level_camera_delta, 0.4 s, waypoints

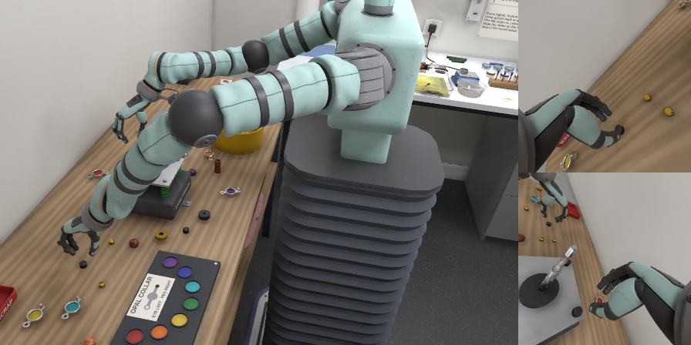R -282 664 1093, 0 100 0, -91 0 -41, 24, tips 13 21 104, 20 57 105, 5 58 105. L -333 777 784, 0 100 0, 99 0 -13, 27, tips 13 -19 104, 20 -59 105, 5 -59 105. Base. Camera 822, 4 57 82, 100 -7 0

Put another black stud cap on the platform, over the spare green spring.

R500500500500500500501t500500501i500500500m500500500 L499503495500498500499t500500500i500500500m500500499 B500500500
